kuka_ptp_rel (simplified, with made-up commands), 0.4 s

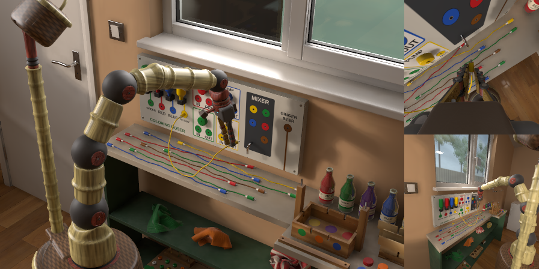R joints -6 6 18 85 -4 58 17, 654 56 185, 24 -3 -97, -15 -99 -1, 13. Torso joints 8. Base. Camera -512 -1530 1346, 47 73 -50, 84 -54 0

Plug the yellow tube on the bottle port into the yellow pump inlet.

PTP_REL {A1 -4.23, A2 -3.02, A3 3.37, A4 6.07, A5 2.96, A6 -10.83, A7 -12.72}
GRIP(11.1)
SET_torso({t1 5.0})
